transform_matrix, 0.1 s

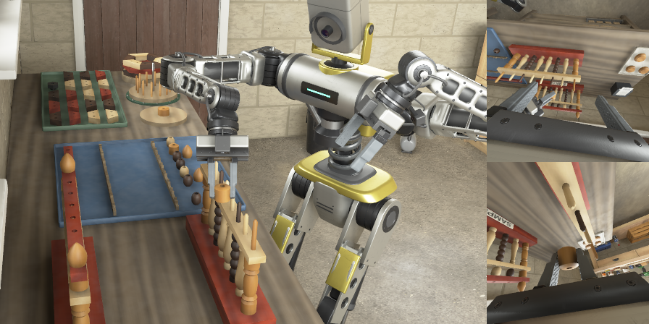R 530 81 277, 42 47 -77, -71 71 4, 32. L 367 274 395, 41 -34 -85, 64 77 0, 110. Base. Camera 1392 913 918, -67 -61 -43, -69 72 6
right matrix: -0.567 -0.708 0.422 0.530 -0.529 0.705 0.472 0.081 -0.631 0.044 -0.774 0.277; gripper: 0.032
left matrix: -0.651 0.640 0.409 0.367 0.544 0.768 -0.337 0.274 -0.530 0.003 -0.848 0.395; gripper: 0.110
base: 0.000 0.000 0.000

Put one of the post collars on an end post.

right matrix: -0.577 -0.671 0.466 0.537 -0.510 0.742 0.436 0.143 -0.638 0.014 -0.770 0.291; gripper: 0.000
left matrix: -0.650 0.640 0.409 0.367 0.544 0.768 -0.338 0.274 -0.531 0.003 -0.848 0.395
